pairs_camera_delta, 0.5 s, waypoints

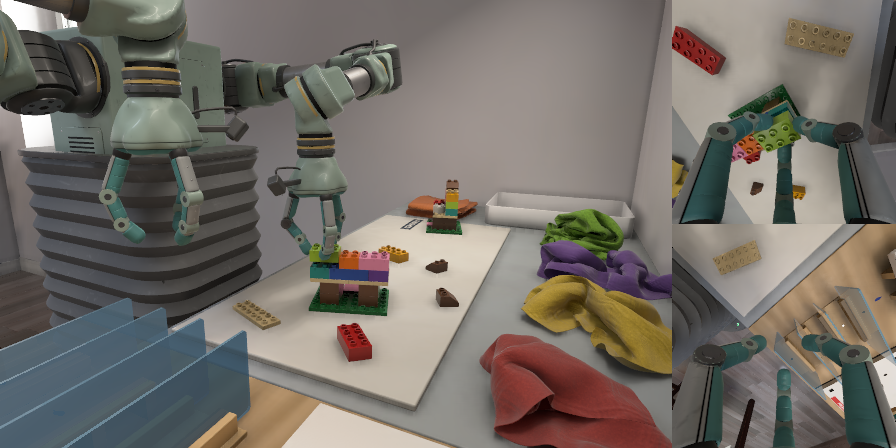R -201 5 511, 0 97 24, -14 24 -96, 47, tips 0 -31 147, 27 16 147, -27 16 147. L -27 38 708, 2 97 24, -99 -1 15, 29, tips 0 19 145, 20 -11 146, -21 -12 146. Base. Camera 317, 0 -97 -24

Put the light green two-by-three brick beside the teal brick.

R: position x=+0 y=+0 z=+0 rotation rx=+0.4 ry=-0.2 rz=+0.8 grip=-1 thumb thumb_x=+0 thumb_y=+0 thumb_z=+0 index index_x=+0 index_y=+0 index_z=+0 middle middle_x=+0 middle_y=+0 middle_z=+0 | L: position x=+0 y=+3 z=+0 rotation rx=-0.1 ry=+0.4 rz=+0.6 grip=-14 thumb thumb_x=+0 thumb_y=-11 thumb_z=-5 index index_x=-21 index_y=+8 index_z=-10 middle middle_x=+21 middle_y=+9 middle_z=-10 | base forward=+0 left=+0 turn_left=+0.0
